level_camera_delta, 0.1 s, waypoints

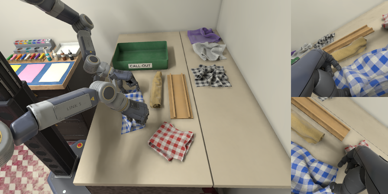R -73 585 476, -11 98 15, 99 10 11, 24, tips 15 19 124, 15 74 125, 6 43 75, -10 40 66, -21 39 60. L -108 614 682, 35 93 -14, -94 34 -7, 30, tips 14 -13 124, 15 -74 126, 7 -43 74, -10 -40 66, -22 -39 59. Base. Camera 641, -5 70 72, 100 7 0

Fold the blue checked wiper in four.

R494498499500501500499t500500500i500500500m500501500r500500500l500500499 L500496500500500500507t500506501m500500500r500500500l500500500 B500500500
